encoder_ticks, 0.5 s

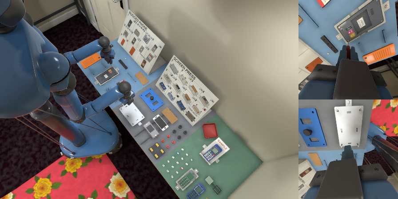R joints 12 -12 125 0 -112 69, 367 -271 135, 0 0 -100, -99 -15 1, 0. L joints -18 3 104 -1 -106 -115, 461 104 103, 0 0 -100, -74 68 0, 14. Torso joints 792. Base. Camera 151 -775 1407, 25 31 -92, 79 -62 0
2182,1907,3476,2048,774,2837,0,1847,2083,3232,2041,842,739,14,792,0,0,2048

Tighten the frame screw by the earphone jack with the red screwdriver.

2182,1907,3476,2048,775,2837,0,1850,2087,3227,2046,842,1477,0,792,0,0,2048
